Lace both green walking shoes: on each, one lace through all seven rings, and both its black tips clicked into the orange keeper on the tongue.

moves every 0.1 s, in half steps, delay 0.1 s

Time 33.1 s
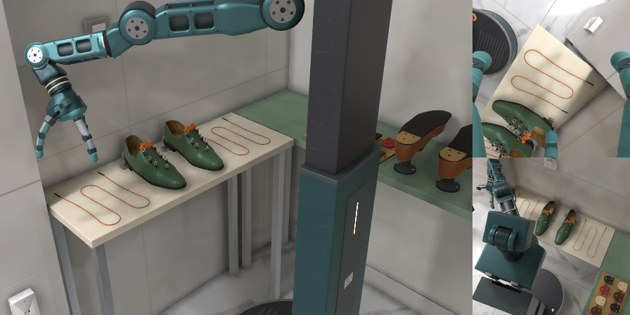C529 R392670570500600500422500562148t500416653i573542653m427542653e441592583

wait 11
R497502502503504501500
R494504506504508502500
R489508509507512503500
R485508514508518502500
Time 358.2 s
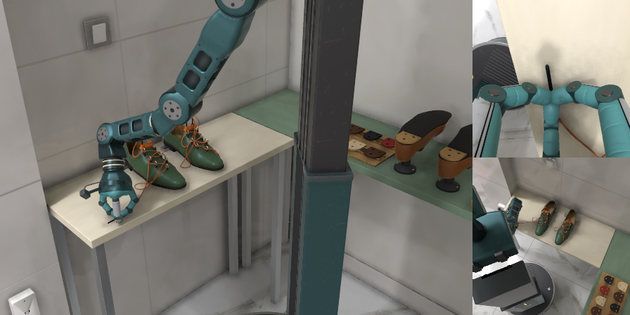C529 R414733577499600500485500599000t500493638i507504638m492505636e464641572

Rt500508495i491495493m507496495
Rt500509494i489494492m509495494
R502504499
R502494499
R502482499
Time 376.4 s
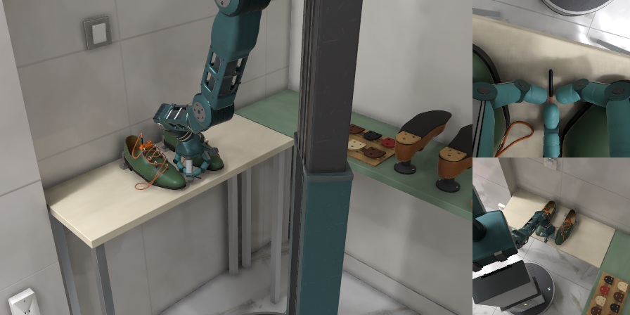C529 R462733634500600501412500453013t500485636i513507636m488507635e484647579

Rt500505500i496498500m502499502
Rm502499502
Rt500504501i496498501m503499502
Rt500504501i496498501m503499502
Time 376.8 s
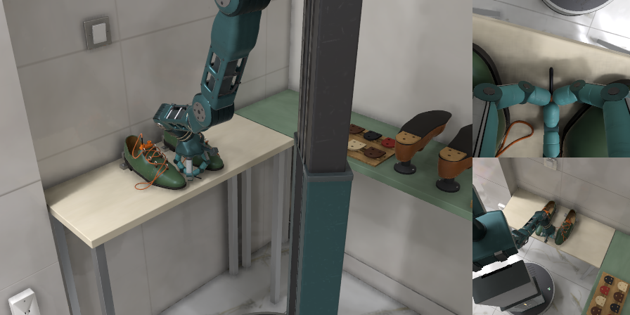C529 R462733634500600501412500453005t500490636i510506636m490506635e484647579

Rt500504500i496498500
Rt500499500i501501500m503498501
Rt500502498i497499498m501499499
Rt500505497i494497496m504498497
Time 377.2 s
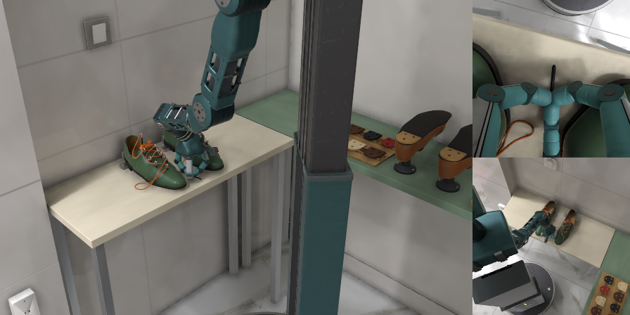C529 R462733634500600501412500453000t500492637i508505637m493504636e484647579

Rt500507495i491495493m506496495
R502502496t500507495i491495493m507496495
R502492496
R502480499
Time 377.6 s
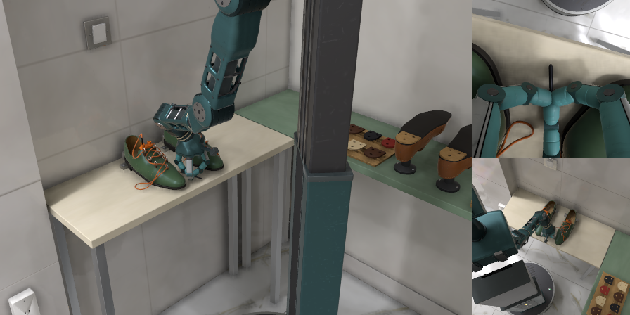C529 R462733634500600500412500453000t500493636i507504636m493504635e484647579

R500470500t500506496i492495494m505497496
R500468500t500505497i493496496m504498497
R501478497
Ri493496495m505497497
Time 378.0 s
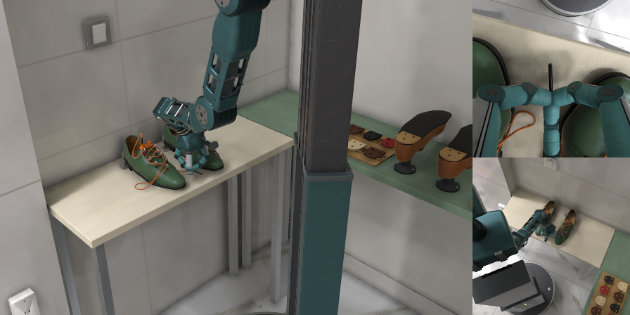C529 R462727634500600500412500453000t500492637i507504637m493504635e486648577

Rt500506496
R499500503
hold
hold
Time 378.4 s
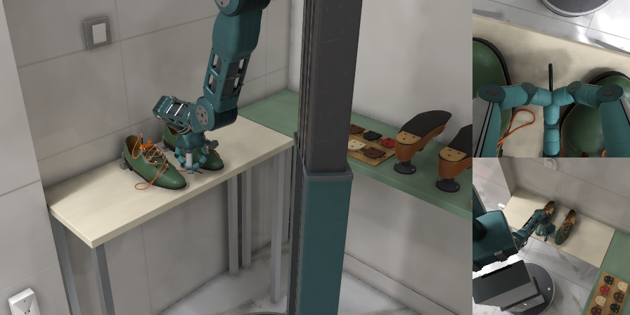C529 R462727634500600500412500453000t500493637i507504637m493504635e486648577

hold
R497482499503498501500
R495460503504496500500
R490436507507492500500
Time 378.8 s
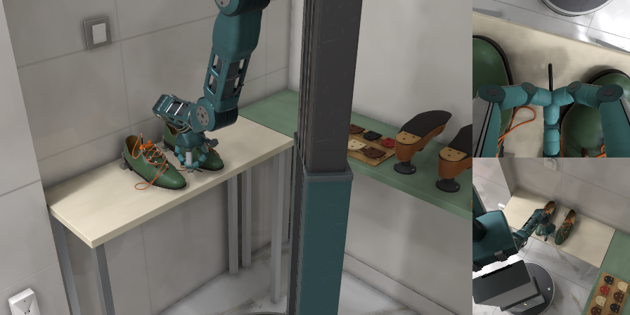C529 R462724634500600501412500452000t500493637i507504637m493504636e486648576

R485420510510490501500
R483412511514488500500i492496494m505497496
R483412514516488502500t500507495i492495493m506497495
R483412514516486502500i491495493m507496495
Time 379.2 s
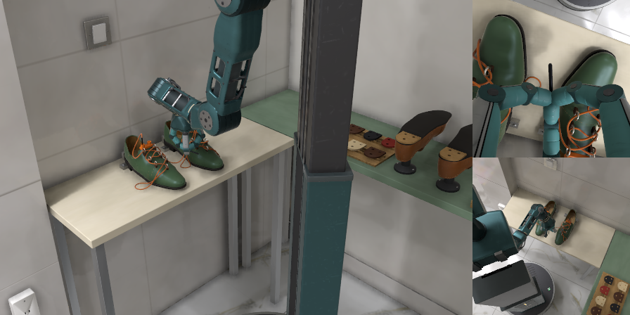C529 R459708636499600510416504446000t500493637i507504637m493504635e488649572

R482412512514486500500
R482412512516486499500
R481412515516488499500t500508495
R483412514514488500500m507496494
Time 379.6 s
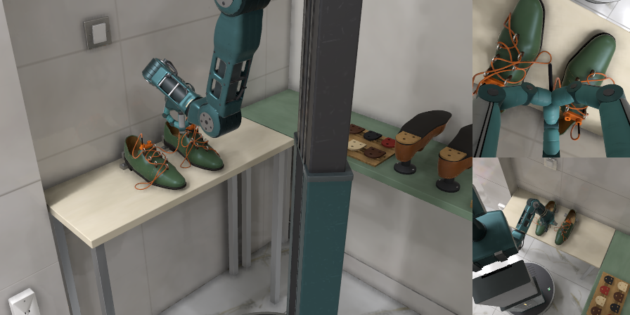C529 R455690639497598520422510439000t500493637i507504637m494504636e488650571

R483410514514488500500
R483412511516488499500
R482412512516486499500
R482412512514488500500
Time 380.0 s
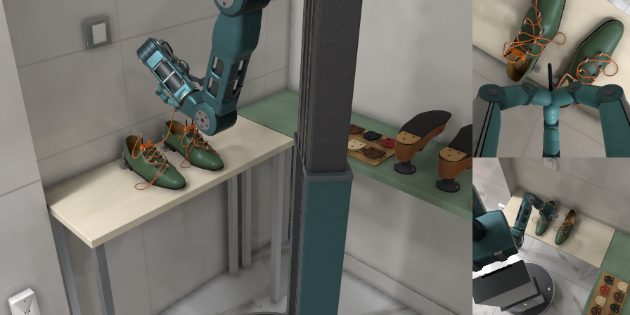C529 R452672642495595531427518434000t500493637i507504637m493504636e485649572

R484412513514488500500
R484412513514488500500
R484412513513488499500
R483410511513490499500
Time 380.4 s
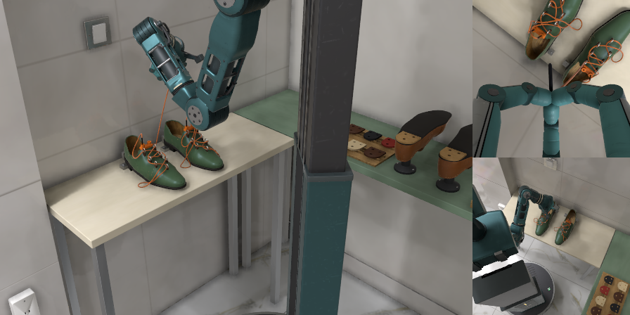C529 R448653645492592540433524430000t500493637i507504637m493504636e480647575

R485410510513490499500
R486412511513490499500
R486422511512490500500
R489458512510492501500
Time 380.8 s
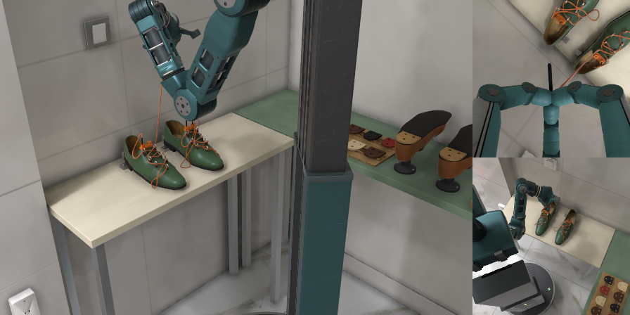C529 R445635647490588547439532428000t500493637i507504637m493504636e472643581

R490504514506494501500
R487552528502496503500
R482584542497496509500
R481604548491492520500
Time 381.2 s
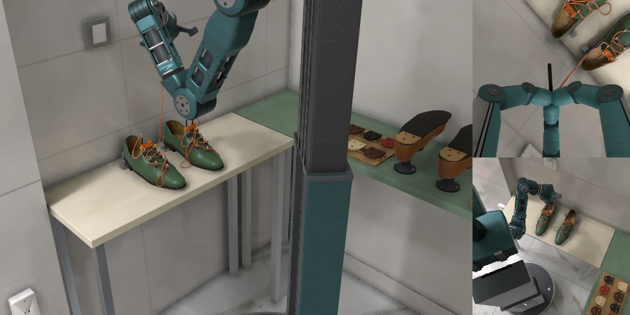C529 R442638652486586549441533426000t500493637i507504637m493504636e472642581

R482608545486486533500
R486604533481480548500
R489594516476476563500
R494580499477476575500
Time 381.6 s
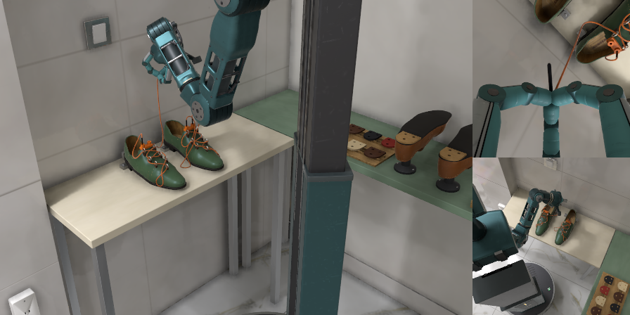C529 R438659660460584536444509417000t500493637i507504637m493504636e483647580

R496568486478480581500
R494566476482486586500
R491568468483494585500
R489572464488504577500
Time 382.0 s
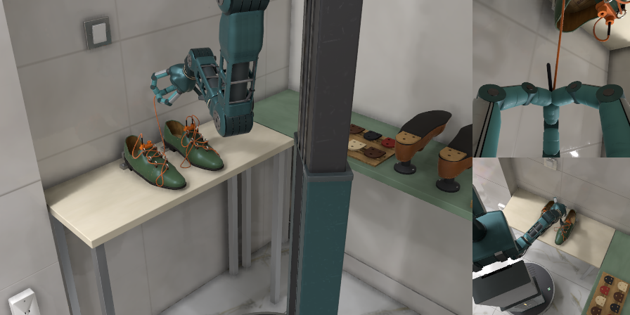C529 R435673656417553518462470413000t500493637i507504637m493504636e497651571

R486576464491512568500
R482576464494516554500
R480568465497516540500
R478554466499512524500
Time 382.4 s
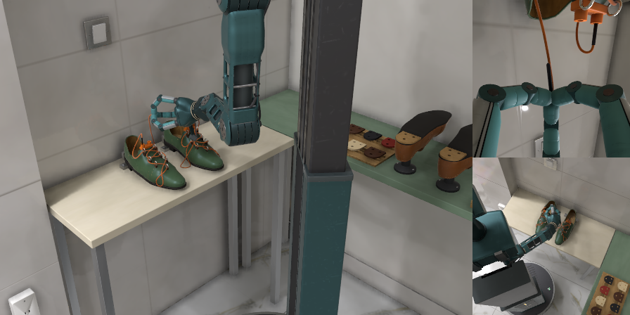C529 R431686649403514522474451417000t500493637i507504637m493504636e501652561

R477538467499508513500
R480520477
hold
hold
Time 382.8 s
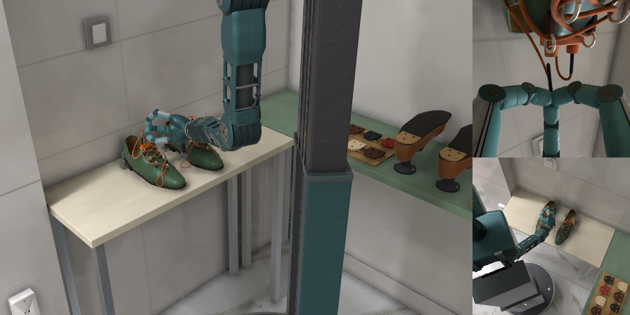C529 R427693644404506527474448419000t500493637i507504637m493504636e501652559

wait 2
R498500501
R496498500493500500500
R491498501486502497500
R495502503488502496500
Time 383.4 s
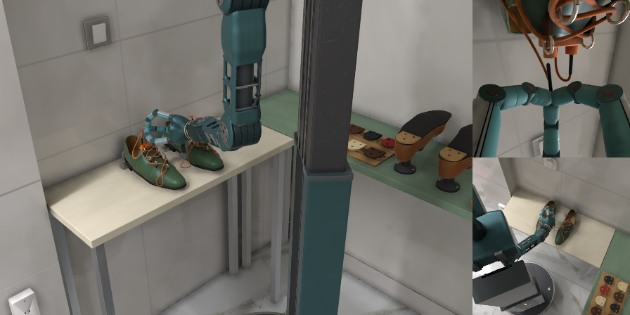C529 R426693644404506526474447419000t500493637i507504637m493504636e501652559

R498508501
R503508501
R506506498
R511504498
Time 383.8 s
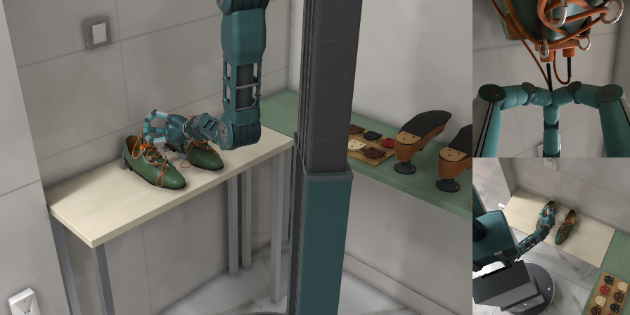C529 R426694644404509527473443423000t500493637i507504637m493504636e501652559

R511506495
R508506497
hold
R498504501
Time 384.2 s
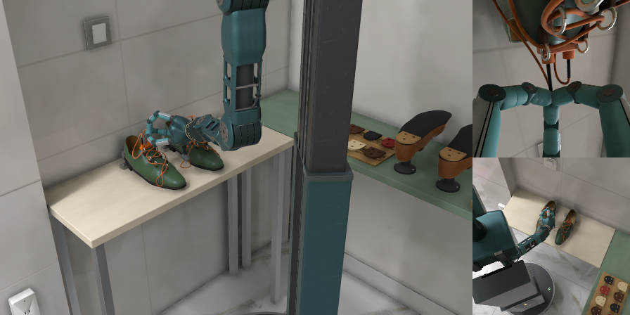C529 R428695643404509527473443422000t500493637i507504637m493504636e502652559

R496504500
R497504499
Rt500506496i493496495m505497496
Rt500504497i495497497m502499498
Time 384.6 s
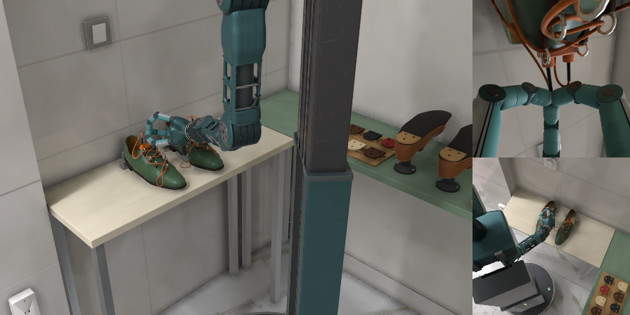C529 R427696643404509527473443422000t500493637i507504637m493504636e501652559

hold
hold
R498504501
R498508501m503498498
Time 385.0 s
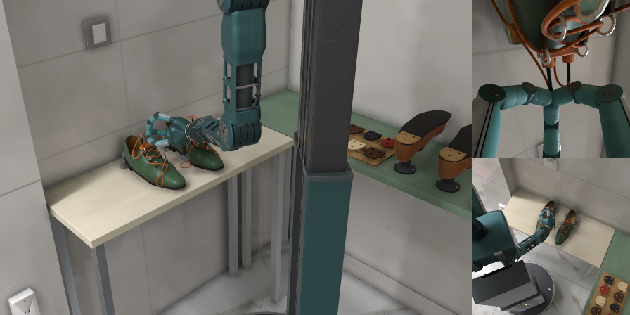C529 R427696643404509527473443422000t500493637i507504637m493504636e501652559

R500512500i495497496
R502514499t500505496i494496495m504498497
R501514497t500506496i493496494m505497496
Ri492495494m506497496
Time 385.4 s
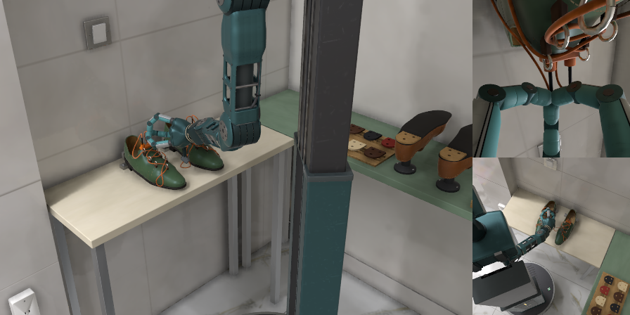C529 R428697644404509527473443422000t500493637i507504637m493504636e501652560

R498510497t500507495i491495493m507496495
Rt500508494m507496494
hold
R499502498t500506495i492496493m506497495
